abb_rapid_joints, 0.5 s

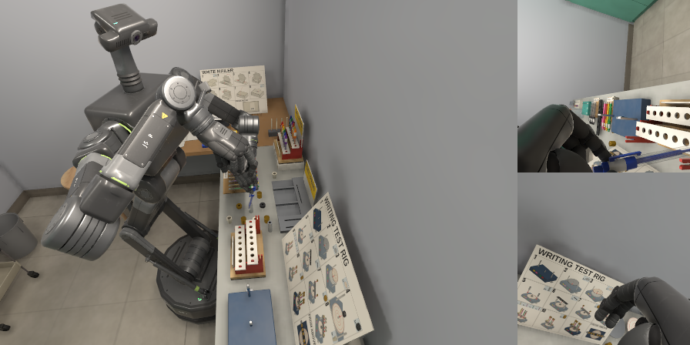R joints 104 57 -64 121 82 -101 60, 399 -224 487, 0 0 -100, 100 1 0, 43, tips 15 18 124, 24 76 126, 6 76 126, -10 40 66, -21 39 59. L joints 44 21 -50 117 61 -69 -51, 388 -67 260, 51 -28 -82, 37 92 -9, 1, tips 15 -36 124, 16 -59 125, 7 -45 62, -10 -43 56, -22 -42 51. Torso joints 384. Base. Camera 599 -689 928, -21 71 -67, 97 25 -4
T_ROB_R: MoveAbsJ [103.7,56.6,-64.4,121.2,82.0,-101.3,60.5], vmax, fine, tool0;
T_ROB_R: g_MoveTo 43.0;
T_ROB_R: Set_thumb [15.2,17.8,124.4];
T_ROB_R: Set_index [23.8,75.5,125.6];
T_ROB_R: Set_middle [6.3,76.0,125.5];
T_ROB_R: Set_ring [-9.8,40.1,65.7];
T_ROB_R: Set_little [-21.2,38.7,59.2];
T_ROB_L: MoveAbsJ [44.0,20.7,-50.2,117.1,60.5,-68.9,-51.4], vmax, fine, tool0;
T_ROB_L: g_MoveTo 0.8;
T_ROB_L: Set_thumb [15.4,-36.2,123.8];
T_ROB_L: Set_index [16.1,-59.0,124.9];
T_ROB_L: Set_middle [6.6,-45.1,62.5];
T_ROB_L: Set_ring [-10.4,-42.8,55.8];
T_ROB_L: Set_little [-22.1,-42.2,50.7];
Set_torso [383.9];
Set_base [0.0,0.0,0.0];

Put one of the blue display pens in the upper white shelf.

T_ROB_R: MoveAbsJ [103.7,56.6,-64.4,121.3,81.9,-101.3,60.6], vmax, fine, tool0;
T_ROB_R: Set_thumb [15.4,17.8,124.4];
T_ROB_R: Set_ring [-9.8,40.1,65.5];
T_ROB_R: Set_little [-20.9,38.7,59.3];
T_ROB_L: MoveAbsJ [39.0,17.5,-56.6,119.9,42.8,-60.9,-56.8], vmax, fine, tool0;
T_ROB_L: g_MoveTo 0.0;
T_ROB_L: Set_thumb [16.5,-46.6,120.4];
T_ROB_L: Set_index [17.7,-48.7,121.3];
T_ROB_L: Set_middle [6.5,-45.2,63.2];
T_ROB_L: Set_ring [-10.2,-42.6,56.1];
T_ROB_L: Set_little [-21.7,-42.2,50.5];
Set_base [-0.2,-0.1,0.0];
